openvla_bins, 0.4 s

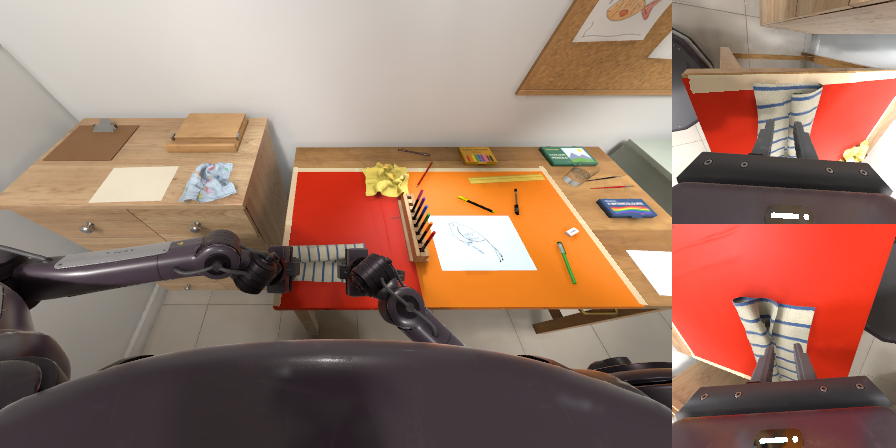R 31 129 638, -20 14 97, 1 99 -15, 27. L -118 124 646, 20 13 97, -1 -99 14, 27. Base. Head 0 56. Camera 1409, 0 -56 -83

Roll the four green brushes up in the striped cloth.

128 136 131 74 135 127 63 127 134 130 75 121 130 63 128 128 128 128 128
